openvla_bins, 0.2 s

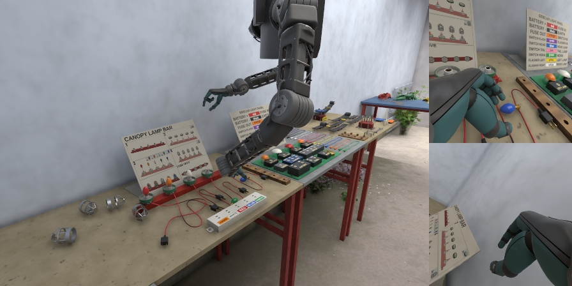R -38 -202 1402, -55 82 15, -81 -47 -36, 16, tips 15 25 125, 15 69 126, 7 44 74, -10 40 66. L 125 148 1187, 64 52 57, 52 26 -81, 42, tips 14 -18 124, 24 -75 125, 6 -75 125, -10 -41 66. Base. Camera 588, -2 -95 -32

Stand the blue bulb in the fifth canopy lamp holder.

128 128 128 128 128 128 43 128 128 128 128 128 128 128 128 128 128 128 128 129 129 134 128 128 128 112 128 128 128 128 128 128 128 128 128 128 128 128 128 128 128
